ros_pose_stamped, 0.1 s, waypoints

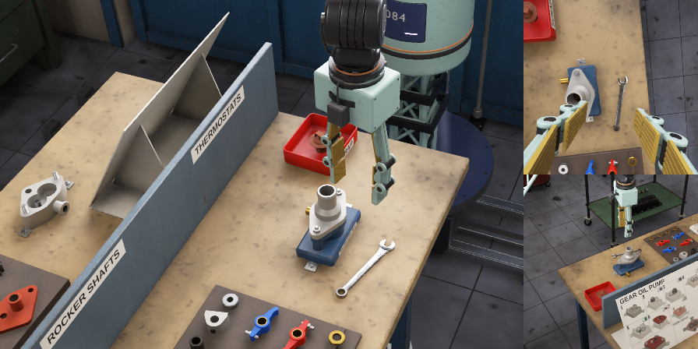R 898 186 205, 0 0 -100, 26 97 0, 80. Camera 1946 618 1296, -63 -38 -68, -44 89 -9
pose: {position: {x: 0.8975, y: 0.1864, z: 0.2047}, orientation: {x: 0.131, y: 0.991, z: 0.001, w: 0.002}}
gripper: {position: 0.0800}

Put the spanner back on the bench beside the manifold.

finished: true
